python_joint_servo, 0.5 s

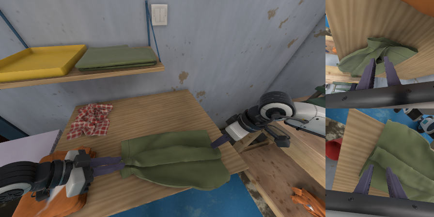R joints 55 76 -60 130 -99 78 26, 374 -273 936, 16 18 -97, -43 90 9, 36. L joints 83 83 -117 139 64 -24 -171, 340 150 915, 34 -63 -70, 81 58 -13, 24. Torso joints 400. Base. Head -6 43. Camera 152 -8 1375, 73 -7 -68, -10 -100 0
right.servo_j([0.956, 1.333, -1.043, 2.261, -1.732, 1.364, 0.456])
right.gripper.move(0.036)
left.servo_j([1.457, 1.452, -2.046, 2.429, 1.109, -0.412, -2.981])
left.gripper.move(0.024)
torso.move(0.400)
base.move(0.000, 0.000, 0.000)
head.move(-0.099, 0.750)

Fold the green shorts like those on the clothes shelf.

right.servo_j([1.021, 1.191, -1.050, 2.210, -1.731, 1.519, 0.267])
right.gripper.move(0.039)
left.servo_j([1.560, 1.514, -2.039, 2.468, 1.246, -0.533, -2.941])
left.gripper.move(0.028)
torso.move(0.402)
